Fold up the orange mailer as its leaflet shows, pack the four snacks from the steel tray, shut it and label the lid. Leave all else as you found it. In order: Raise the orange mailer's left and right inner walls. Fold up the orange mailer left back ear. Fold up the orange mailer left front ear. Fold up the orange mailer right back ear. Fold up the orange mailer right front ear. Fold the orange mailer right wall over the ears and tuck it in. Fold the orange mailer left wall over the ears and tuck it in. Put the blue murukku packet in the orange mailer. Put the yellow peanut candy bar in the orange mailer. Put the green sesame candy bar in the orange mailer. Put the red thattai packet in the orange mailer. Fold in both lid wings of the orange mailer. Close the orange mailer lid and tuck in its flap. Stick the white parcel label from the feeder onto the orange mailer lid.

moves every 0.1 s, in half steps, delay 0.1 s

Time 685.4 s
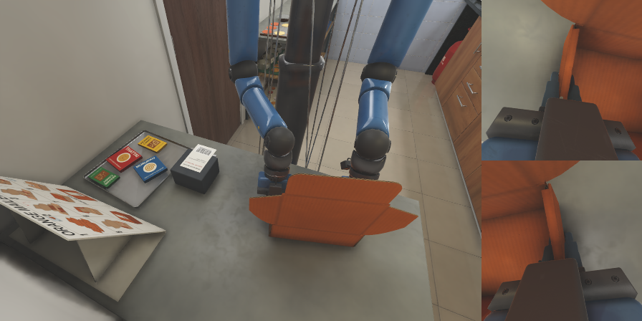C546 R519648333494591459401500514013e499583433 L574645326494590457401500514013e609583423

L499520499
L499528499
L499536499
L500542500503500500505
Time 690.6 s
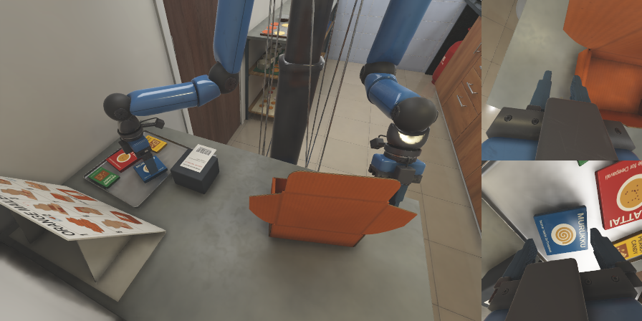C546 R413643382500600501433500574092e484581419 L587623324493590458401500515035e609583426

R501542504500500500497
R500526503
R499510501
R500502500500500500497
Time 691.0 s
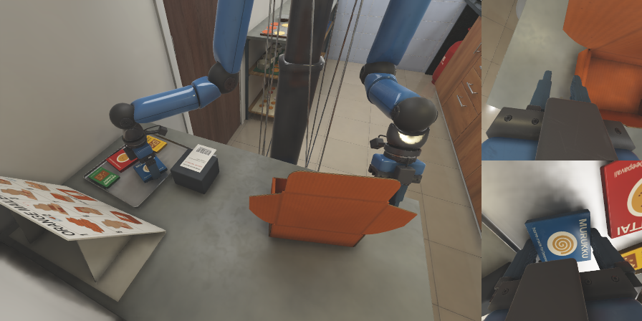C546 R413649383500600501433500574089e483581419 L587623325493590458401500515035e609583426

R500502500
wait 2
R500502500500500500497
R500500500
R500498500
R500490500
R500478500
R500462500
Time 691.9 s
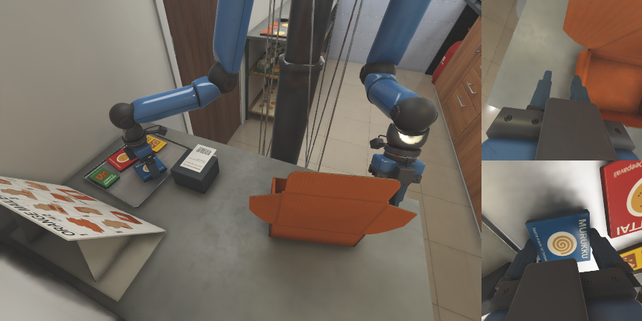C546 R413648383500600501433500574088e484581419 L587623324493590458401500515035e609583426

R500446500
R500454500
R500478500
hold
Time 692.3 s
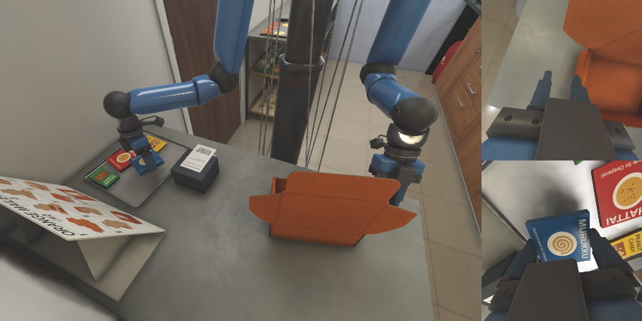C546 R413639383500600500433500574088e484581420 L587623325493590458401500515035e609583426

hold
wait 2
R503498500
R503496500
hold
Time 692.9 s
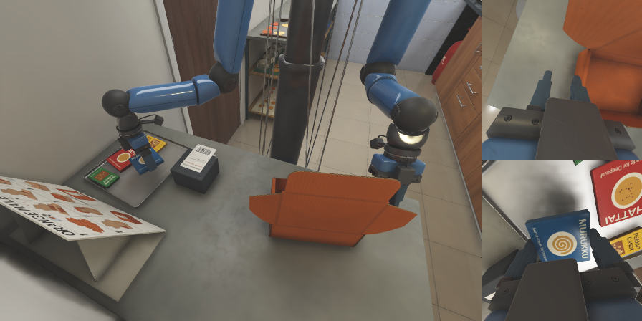C546 R414638382500600501433500574088e484581420 L587623325493590458401500515035e609583426

hold
hold
R506450497
R517406491500498500500
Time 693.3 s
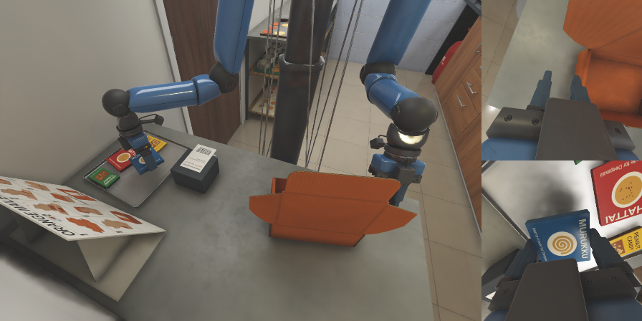C546 R414634382500600501433500574088e484581420 L587623324493590458401500515035e609583426

R552422479500492500500
R588460466500484500500
R607484457500482500500
R612494456499482499500
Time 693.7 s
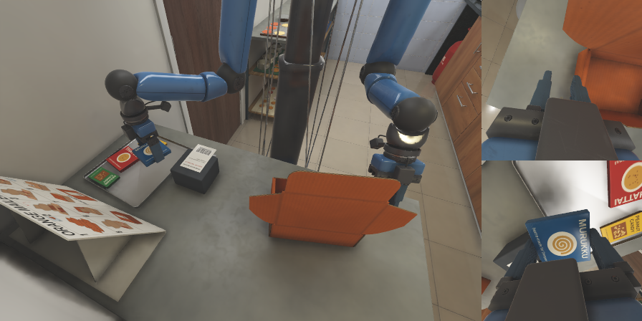C546 R430623376500600501426499567088e492583422 L587623325493590458401500515035e609583426

R612500456499482499500
R613502455501480499500
R613502455501480499500 L499498501
R612500456499482499500
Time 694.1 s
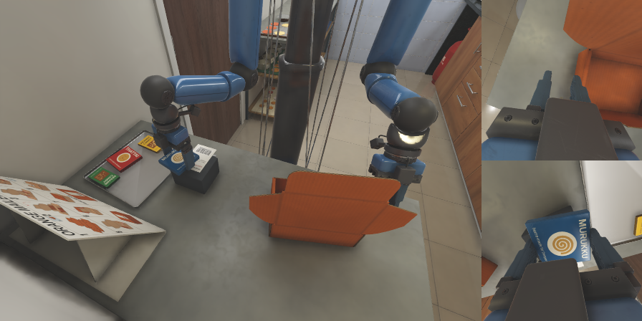C546 R455623366499600501417499556088e500583428 L587623325493590458401500515035e609583426

R612500456499482499500
R612500453499480499500
R613500455500480497500
R612500456500482497500
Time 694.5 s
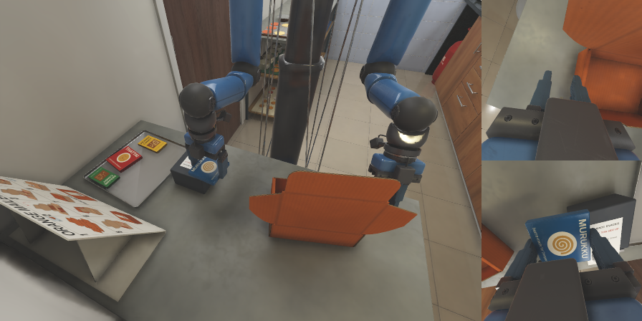C546 R479623356499600501410499544088e501583430 L587623325493590458401500515035e609583426

R612500456499482499500
R613500457499482499500
R614500459500484497500
R616500460500484497500
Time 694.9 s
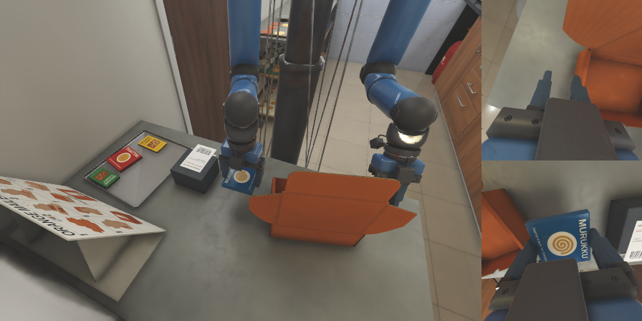C546 R503623347499600501405499532088e501583424 L587623325493590458401500515035e609583426

R616500463499484499500
R616500463499486499500
R616500463500486497500
R615500464501486499500
